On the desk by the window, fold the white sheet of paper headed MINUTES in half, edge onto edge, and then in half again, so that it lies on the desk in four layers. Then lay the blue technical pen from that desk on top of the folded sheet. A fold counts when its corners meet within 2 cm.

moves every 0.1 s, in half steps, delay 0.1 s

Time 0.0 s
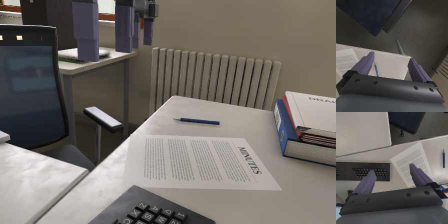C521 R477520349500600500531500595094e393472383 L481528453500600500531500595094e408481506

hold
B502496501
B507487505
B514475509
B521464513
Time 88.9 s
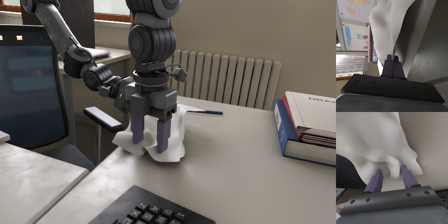C521 R494572371503600505585500447058e450450333 L498571422588534468468594512006e391499482

R504522497500500500509
R501512498
R499506497500500500509
R496504498500500500500
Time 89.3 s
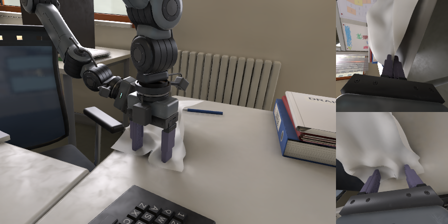C521 R496575370503600505585500447074e449454337 L498571422588534468468594512006e391499482

R497504496500500500509
hold
R496504498500500500510
hold
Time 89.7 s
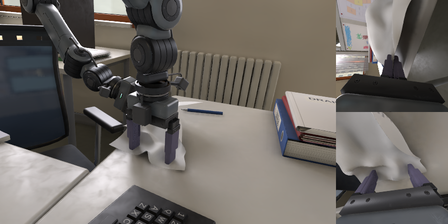C521 R495575370503600505585500447091e449454336 L498571422588534468468594512006e391499482

hold
hold
hold
hold
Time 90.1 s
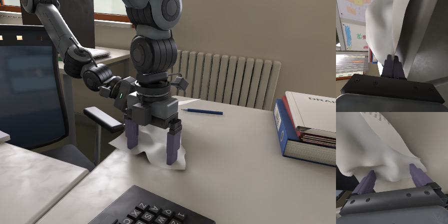C521 R495575370503600505585500447094e449454336 L498571422588534468468594512006e391499482

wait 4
L504500502500502500500
L510500503500504500500
L515500506498506499500
L518500510499508497500
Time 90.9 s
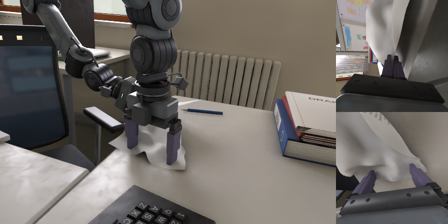C521 R495575370503600505585500447094e449454336 L499571422588534467468594512006e392499482

L520500513501508498500
L521500516500508500500
L522500519498506499500
L523500521499506497500
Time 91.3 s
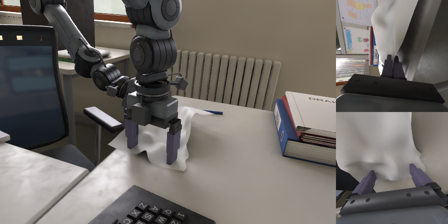C521 R495575371503600505585500447094e449454336 L503571423586533461470594513006e397499485

L519502519
L516502520501504498500
L515500519
L512500516
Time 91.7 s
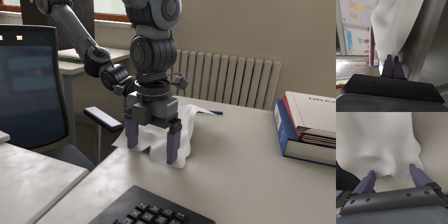C521 R495575371503600505585500447094e449454336 L507571426585532457472595514006e401498488

L504502505498500499500
L500502500
L499500502500500500500
hold
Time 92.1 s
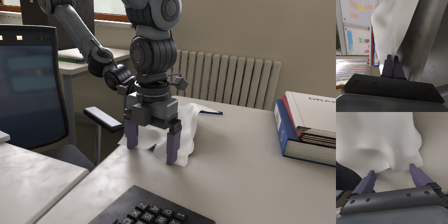C521 R495575370503600505585500447094e449454336 L509571428585531457473595514006e402498488

hold
R497490496
R497474496
R500450496
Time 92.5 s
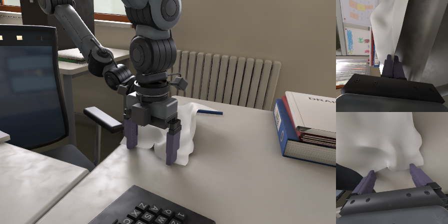C521 R495575370503600505585500447094e449453335 L509571429585531457472595514006e402498489

R500434496
R504426497504500497500
R503430499505500496500
R501446498505500496500
